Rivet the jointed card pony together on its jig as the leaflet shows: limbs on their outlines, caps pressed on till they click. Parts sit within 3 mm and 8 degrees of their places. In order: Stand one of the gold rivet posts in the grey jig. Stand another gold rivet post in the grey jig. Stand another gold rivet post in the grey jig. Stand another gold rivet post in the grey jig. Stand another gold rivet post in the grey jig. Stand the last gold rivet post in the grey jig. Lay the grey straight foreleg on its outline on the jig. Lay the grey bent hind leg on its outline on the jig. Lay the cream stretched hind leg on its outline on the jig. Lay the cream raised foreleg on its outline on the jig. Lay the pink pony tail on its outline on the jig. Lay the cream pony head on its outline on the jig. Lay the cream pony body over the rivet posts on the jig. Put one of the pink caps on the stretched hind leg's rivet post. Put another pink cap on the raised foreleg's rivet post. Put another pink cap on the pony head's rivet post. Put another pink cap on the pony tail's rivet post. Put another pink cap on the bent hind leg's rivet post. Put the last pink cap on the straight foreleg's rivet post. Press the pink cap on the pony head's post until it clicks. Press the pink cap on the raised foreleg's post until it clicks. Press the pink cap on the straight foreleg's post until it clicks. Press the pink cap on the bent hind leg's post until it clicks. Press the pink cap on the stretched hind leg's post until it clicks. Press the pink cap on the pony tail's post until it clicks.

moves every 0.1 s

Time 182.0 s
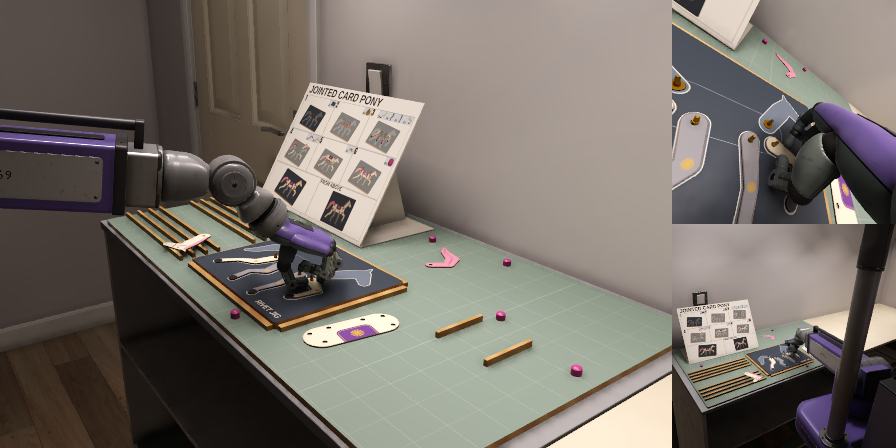C519 R492608485507600500596493527000t518533604i519561604m507533573r492528567l483531559e439556466

Rt500495501i499506501m500501507r500500503l500500506
Rt500495500i499506501m499502510l500501505
Rm499503509r499502506l500501507
Ri499502500m500501503r499502505
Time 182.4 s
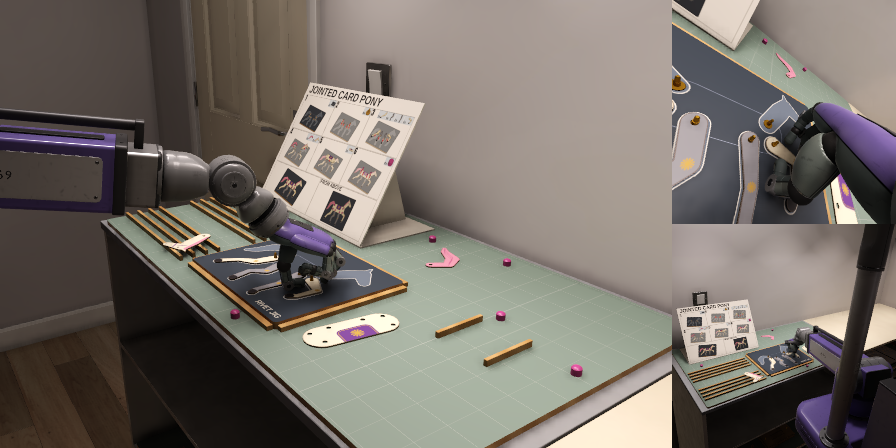C519 R492608485507600500596493527009t518527604i518567605m506535582r492529572l482531564e439556466

Rm500501503r500502505l500500503
R499496499m500501503r500501503l500501502
R499492499r500501502l500501502
R500487499m500501502l500501504
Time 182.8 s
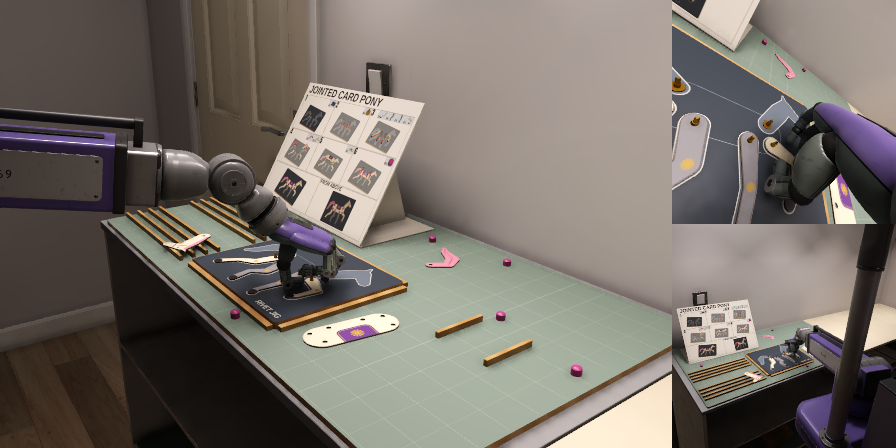C519 R492607485507600500596493527010t518527604i517568605m506536585r491531577l482532568e439555466

R500484500501498500500r500500501l500500503
R500484507501492501500l500500501
R499487516500485501500l500500501
R500490527500477501500
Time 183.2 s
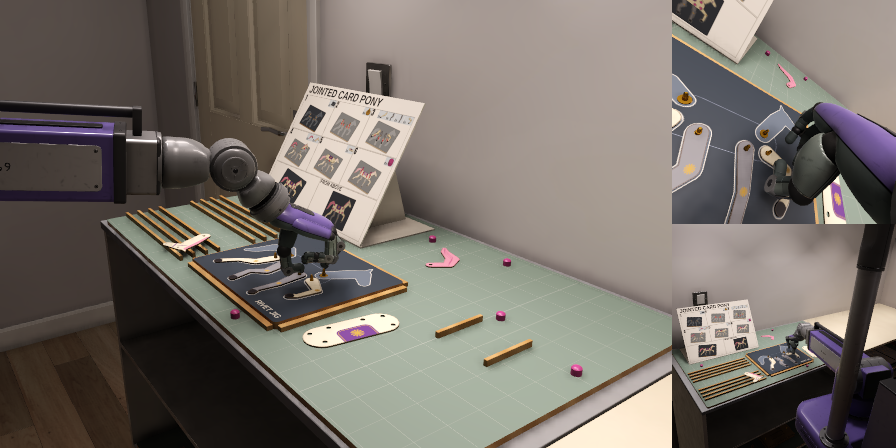C519 R492602487506600501593494536010t518527604i517568605m506536586r491531578l482532570e440551466

R499493533500471501500
R500495536500467501500
R499497537500466501500
R500498538501466501500
